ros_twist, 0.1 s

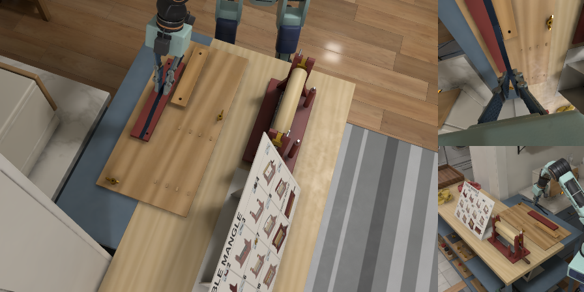R 581 -282 174, 33 -11 -94, 26 96 -2, 11. Base. Camera 1169 -136 1108, -42 2 -91, -8 100 5

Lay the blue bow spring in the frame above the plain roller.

twist: {linear: {x: -0.008, y: 0.178, z: 0.151}, angular: {x: 0.00, y: 0.00, z: 0.00}}
gripper: {position: 0.000}
cmd_vel: {linear: {x: 0.000, y: 0.000}, angular: {z: 0.00}}
